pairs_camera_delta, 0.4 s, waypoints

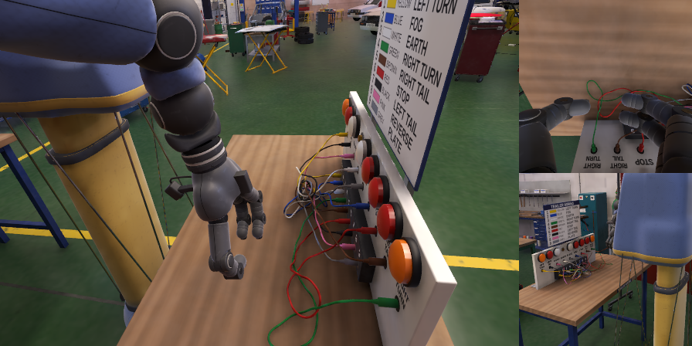R -22 133 473, 29 83 47, 21 -54 82, 45, tips 0 -35 159, 15 33 160, -15 33 160. Base. Camera 538, -6 -85 -53

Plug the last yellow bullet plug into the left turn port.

position x=-15 y=+28 z=-44 rotation rx=-0.6 ry=+0.1 rz=-0.2 grip=+1 thumb thumb_x=+0 thumb_y=+0 thumb_z=+0 index index_x=+0 index_y=+0 index_z=+0 middle middle_x=+0 middle_y=+0 middle_z=+0 | base forward=+0 left=+0 turn_left=+0.0
